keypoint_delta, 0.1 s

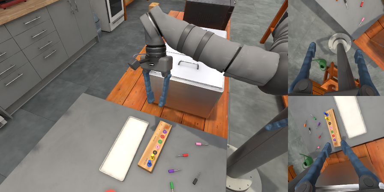R 45 420 350, 5 93 -36, -79 25 56, 30. L 370 370 143, 0 100 0, -19 0 98, 124. Camera 607, 0 75 66, 100 0 0

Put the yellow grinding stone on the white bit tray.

R492526477507491488498491472 L500500500
